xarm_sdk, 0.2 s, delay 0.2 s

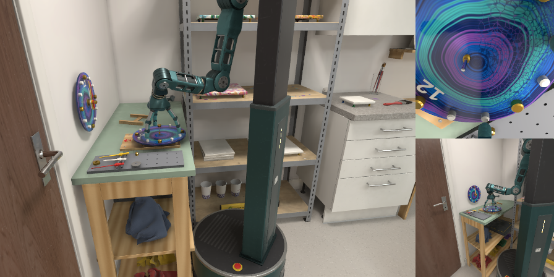R 290 260 929, 0 0 -100, -85 53 0, 148, tips 0 -84 152, 70 40 154, -73 42 152. Base. Camera -448 1109 1330, 47 -80 -38, -86 -50 0
arm.set_servo_cartesian([290.1, 259.7, 928.5, -179.8, 0.0, -122.1])
arm.set_gripper_position(850)
arm.move_thumb(0.0, -84.0, 152.3)
arm.move_index(70.0, 40.4, 153.9)
arm.move_middle(-73.0, 42.1, 152.3)
base.move(0.0, 0.0, 0.0)

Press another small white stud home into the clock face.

arm.set_servo_cartesian([289.5, 263.4, 926.4, -179.8, 0.1, -123.7])
arm.move_thumb(0.0, -83.4, 152.8)
arm.move_index(72.0, 41.8, 152.9)
arm.move_middle(-72.8, 41.7, 152.4)
base.move(0.1, 0.0, 0.0)
